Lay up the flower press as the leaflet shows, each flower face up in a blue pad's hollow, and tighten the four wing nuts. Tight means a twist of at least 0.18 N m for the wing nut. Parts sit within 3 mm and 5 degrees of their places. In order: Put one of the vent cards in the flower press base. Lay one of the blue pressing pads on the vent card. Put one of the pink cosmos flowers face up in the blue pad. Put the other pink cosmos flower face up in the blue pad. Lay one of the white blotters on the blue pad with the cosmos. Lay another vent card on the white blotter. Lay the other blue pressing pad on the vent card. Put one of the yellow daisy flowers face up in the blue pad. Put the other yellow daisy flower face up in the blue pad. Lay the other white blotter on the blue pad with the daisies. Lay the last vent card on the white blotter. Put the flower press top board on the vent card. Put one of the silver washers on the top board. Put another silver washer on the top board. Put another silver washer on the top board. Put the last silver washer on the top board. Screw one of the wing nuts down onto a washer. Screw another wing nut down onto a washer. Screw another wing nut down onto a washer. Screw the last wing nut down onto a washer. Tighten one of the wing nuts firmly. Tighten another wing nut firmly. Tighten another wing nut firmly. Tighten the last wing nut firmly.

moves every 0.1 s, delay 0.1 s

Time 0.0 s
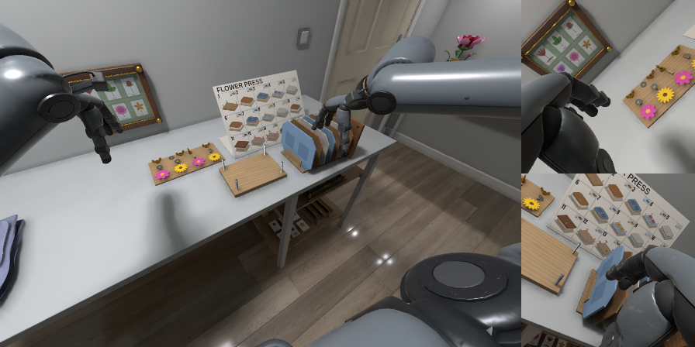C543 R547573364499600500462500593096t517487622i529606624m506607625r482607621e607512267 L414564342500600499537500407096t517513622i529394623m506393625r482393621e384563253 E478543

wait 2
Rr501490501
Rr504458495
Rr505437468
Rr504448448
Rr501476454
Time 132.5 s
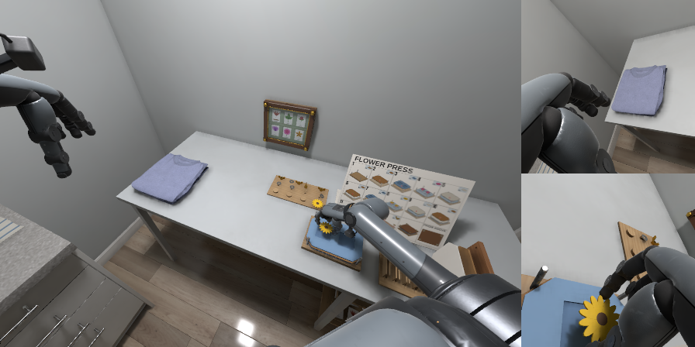C543 R564672356500600500437500578033t516510623i526575625m506544570r487540562e603604255 L421550317500600499537500407096t517513622i529394623m506393625r482393621e375544235 E478543

hold
Rt502505500m500500499r500501499
hold
hold
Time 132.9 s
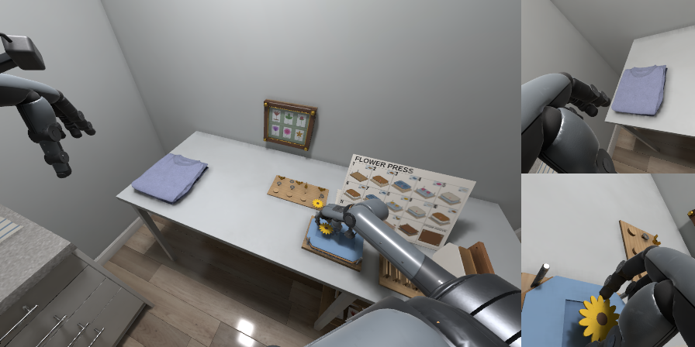C543 R565673356500600500437500578033t517510623i526575625m506544569r487541561e603604254 L421550317500600499537500407096t517513622i529394623m506393625r482393621e376544235 E478543

R499505500
R499510500
R499511500500501500500
R500509500
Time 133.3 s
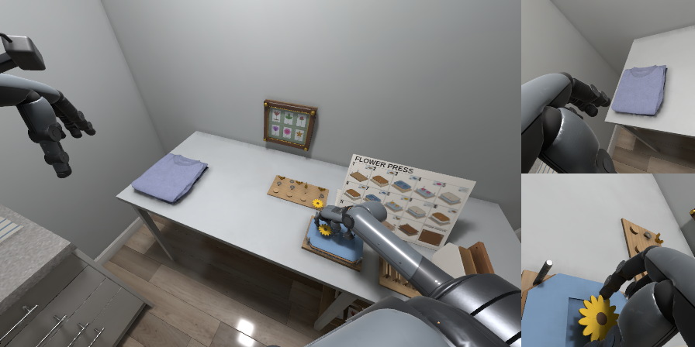C543 R564675356500600500437500578033t517510624i526576625m506544569r487541561e603605255 L421550317500600499537500407096t517513622i529394623m506393625r482393621e376544235 E478543

R500508500
R500506500
R500504500t500505500
hold
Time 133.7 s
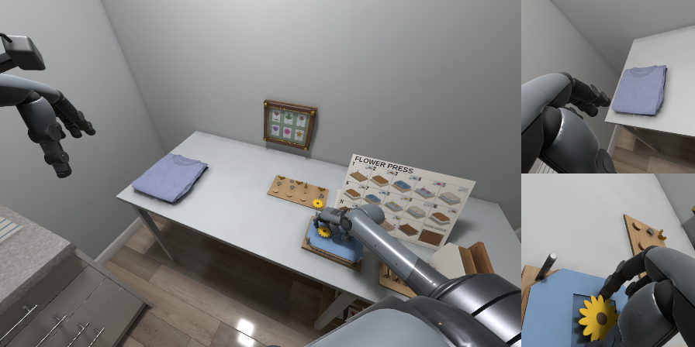C543 R564679356500600500438500578033t517510624i526576625m506544569r487541561e601606255 L421550317500600499537500407096t517513622i529394623m506393625r482393621e376544235 E478543

hold
Rt500504500i500497500
Rt500501500i500499500
Rt500499500i500501500
Rt500498500
Ri500502500
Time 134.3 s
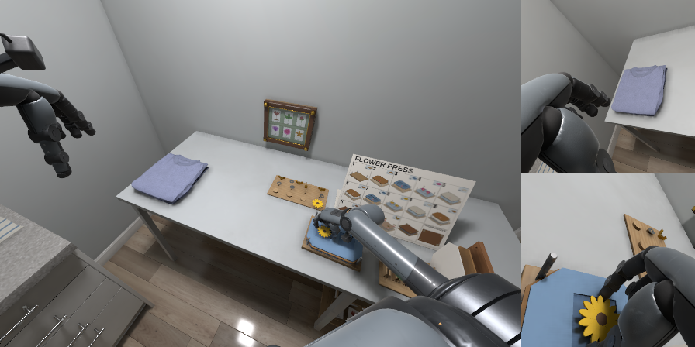C543 R564679356500600500438500578034t516509624i526576625m506544569r487541561e601606255 L421550317500600499537500407096t517513622i529394623m506393625r482393621e376544235 E478543

Rt500498500i500503500
Rt501495500i501509500m500500501r500500501
Rt501496500i501511500m500500503r500499503
Rt500499500i501511500m500500504r500499504
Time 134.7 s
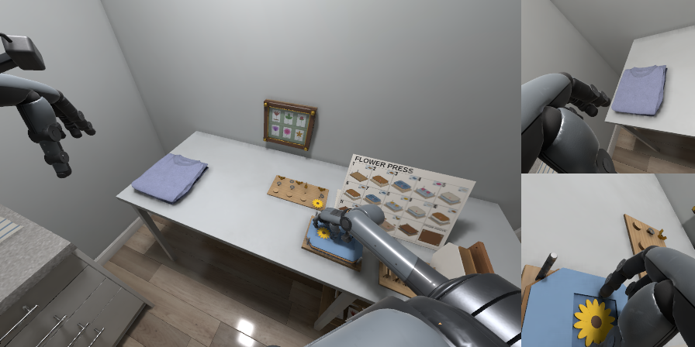C543 R564679356500600500438500578040t517506624i527581625m506544569r487541562e601606255 L421550317500600499537500407096t517513622i529394623m506393625r482393621e376544235 E478543

Ri501507500m500500504r500499504
R500499500t500502500m500500503
R500494500
R501487500i500498500
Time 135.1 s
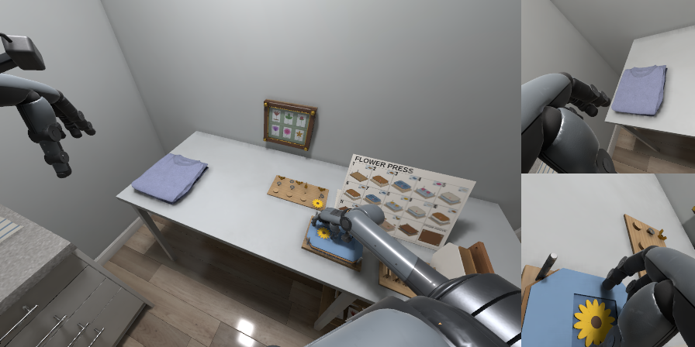C543 R564678356500600500438500578044t517506624i528590625m506544574r487540566e601606255 L421550317500600499537500407096t517513622i529394623m506393625r482393621e376544235 E478543

R500480500i500496500r500500501
R500475500
R500478500
R500484500
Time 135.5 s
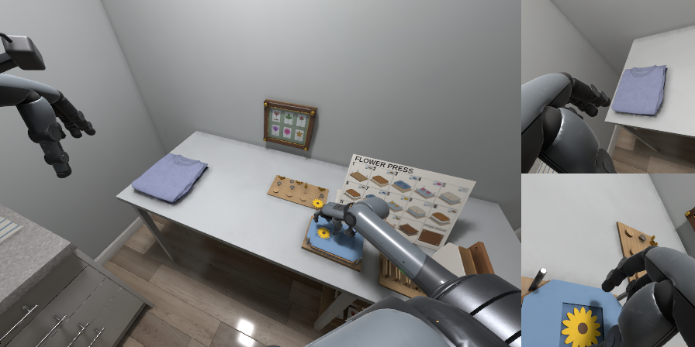C543 R564669356500600500438500578042t517506624i527587625m506544574r487540567e604604254 L421550317500600499537500407096t517513622i529394623m506393625r482393621e376544235 E478543

R500492500
hold
hold
R501496508500502500500
